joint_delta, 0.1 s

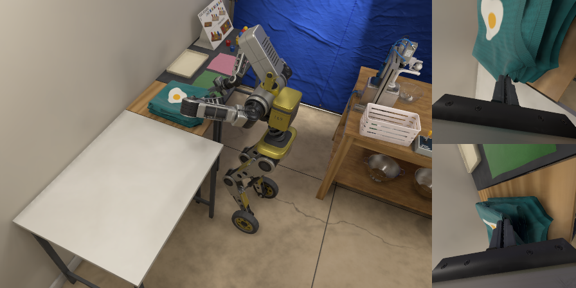R joints 116 22 -129 132 -144 73 33, 445 -75 134, 78 6 -62, -61 -5 -79, 3. L joints 112 38 -129 141 -149 82 31, 425 156 134, 79 6 -62, -61 -6 -79, 3. Torso joints 370. Base. Camera -376 1350 1385, 32 -61 -73, -86 -51 4

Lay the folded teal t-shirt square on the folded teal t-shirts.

R497500499501497502502503 L497498499501497503503503 B500500500
